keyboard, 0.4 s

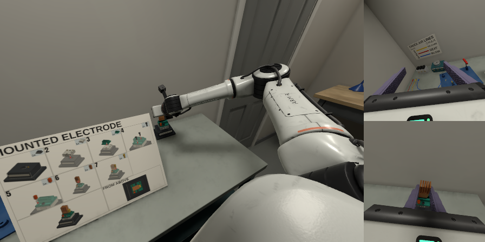R -118 347 594, -35 57 74, 91 0 42, 32. L -585 36 -172, -78 27 56, 62 34 71, 128. Base. Head -42 34. Camera 1375, 0 56 83, 100 0 0

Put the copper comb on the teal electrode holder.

R> f13 x10
